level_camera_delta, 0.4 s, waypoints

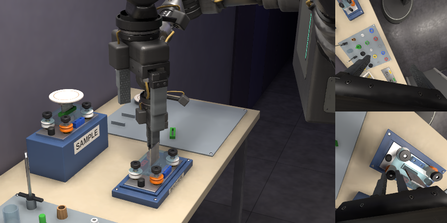R -32 657 1248, 0 100 0, 35 0 -94, 24. L -40 328 748, 0 100 0, 49 0 -87, 110. Camera 728, 1 41 91, 100 -1 0

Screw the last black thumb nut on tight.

R500500500500502500515 L500500500
